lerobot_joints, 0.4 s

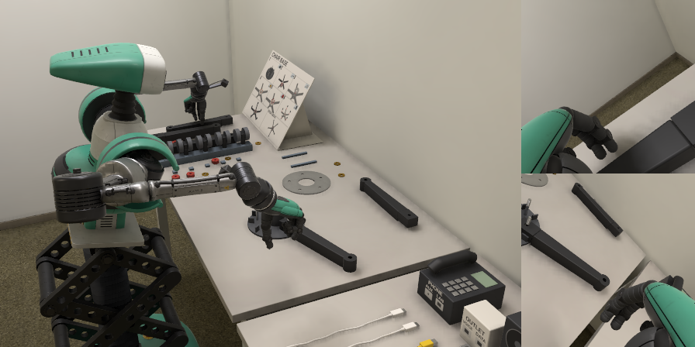R joints 74 133 -60 126 124 -51 -24, 347 -453 184, 0 0 -100, 96 27 0, 50, tips 15 14 124, 23 79 125, 6 79 125, -10 40 66, -22 39 60. L joints 57 82 -47 79 47 -85 90, 467 670 45, 0 0 -100, 4 -100 0, 39, tips 15 -21 124, 24 -74 125, 6 -75 125, -10 -40 66, -21 -39 59. Torso joints 166. Base. Camera -97 -1513 954, 31 83 -46, 93 -37 -3
{"right_j1.pos": 74.3, "right_j2.pos": 132.7, "right_j3.pos": -59.6, "right_j4.pos": 125.9, "right_j5.pos": 124.1, "right_j6.pos": -50.7, "right_j7.pos": -23.5, "right_grip.pos": 53, "right_thumb_x.pos": 14.8, "right_thumb_y.pos": 14.0, "right_thumb_z.pos": 124.3, "right_index_x.pos": 23.4, "right_index_y.pos": 79.5, "right_index_z.pos": 125.5, "right_middle_x.pos": 6.1, "right_middle_y.pos": 79.3, "right_middle_z.pos": 125.3, "right_ring_x.pos": -10.3, "right_ring_y.pos": 39.9, "right_ring_z.pos": 66.1, "right_little_x.pos": -21.6, "right_little_y.pos": 38.7, "right_little_z.pos": 59.8, "left_j1.pos": 56.8, "left_j2.pos": 81.9, "left_j3.pos": -46.7, "left_j4.pos": 79.2, "left_j5.pos": 47.5, "left_j6.pos": -85.4, "left_j7.pos": 90.0, "left_grip.pos": 40, "left_thumb_x.pos": 15.1, "left_thumb_y.pos": -21.2, "left_thumb_z.pos": 124.3, "left_index_x.pos": 23.8, "left_index_y.pos": -74.3, "left_index_z.pos": 125.5, "left_middle_x.pos": 6.2, "left_middle_y.pos": -75.5, "left_middle_z.pos": 124.9, "left_ring_x.pos": -9.9, "left_ring_y.pos": -40.3, "left_ring_z.pos": 65.7, "left_little_x.pos": -20.9, "left_little_y.pos": -39.0, "left_little_z.pos": 59.4, "t1.pos": 166.0, "forward.pos": 0.0, "left.pos": 0.0, "turn_left.pos": 0.0}

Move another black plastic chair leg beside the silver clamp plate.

{"right_j1.pos": 74.3, "right_j2.pos": 132.8, "right_j3.pos": -59.6, "right_j4.pos": 125.9, "right_j5.pos": 124.1, "right_j6.pos": -50.7, "right_j7.pos": -23.6, "right_grip.pos": 53, "right_thumb_x.pos": 14.9, "right_thumb_y.pos": 14.2, "right_thumb_z.pos": 124.2, "right_index_x.pos": 23.4, "right_index_y.pos": 80.1, "right_index_z.pos": 125.5, "right_middle_x.pos": 6.1, "right_middle_y.pos": 79.0, "right_middle_z.pos": 125.2, "right_ring_x.pos": -10.3, "right_ring_y.pos": 39.9, "right_ring_z.pos": 66.0, "right_little_x.pos": -21.4, "right_little_y.pos": 38.7, "right_little_z.pos": 59.9, "left_j1.pos": 54.8, "left_j2.pos": 81.0, "left_j3.pos": -47.6, "left_j4.pos": 78.3, "left_j5.pos": 47.0, "left_j6.pos": -82.9, "left_j7.pos": 91.8, "left_grip.pos": 44, "left_thumb_x.pos": 15.1, "left_thumb_y.pos": -18.0, "left_thumb_z.pos": 124.0, "left_index_x.pos": 23.6, "left_index_y.pos": -76.1, "left_index_z.pos": 125.5, "left_middle_x.pos": 6.2, "left_middle_y.pos": -74.6, "left_middle_z.pos": 124.9, "left_ring_x.pos": -9.9, "left_ring_y.pos": -40.4, "left_ring_z.pos": 66.6, "left_little_x.pos": -20.5, "left_little_y.pos": -39.0, "left_little_z.pos": 59.6, "t1.pos": 166.0, "forward.pos": 0.0, "left.pos": 0.0, "turn_left.pos": 0.0}
